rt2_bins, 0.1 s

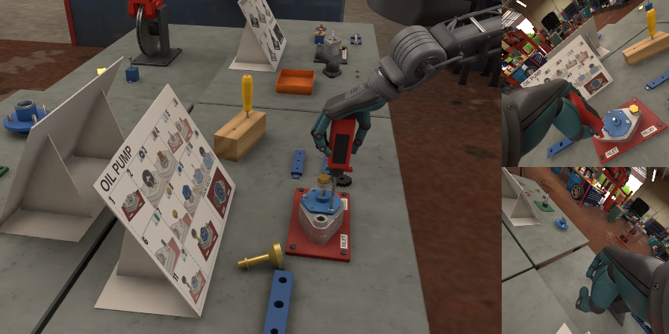R 440 -418 388, 1 -1 -100, 100 2 1, 13, tips 17 27 107, 17 67 108, 6 43 74, -10 41 66. L 384 534 216, 1 0 -100, -93 38 -1, 36, tips 15 -22 124, 21 -73 125, 5 -72 125, -13 -68 122. Base. Camera 712 1297 655, -17 -84 -52, -98 19 1

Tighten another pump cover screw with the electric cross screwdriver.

0 128 128 128 128 128 128 222 128 128 128 128 128 128 128 128 128 128 128 128 128 128 122 128 128 130 201 128 128 128 128 128 128 128 128 128 129 130 128 128 128 128
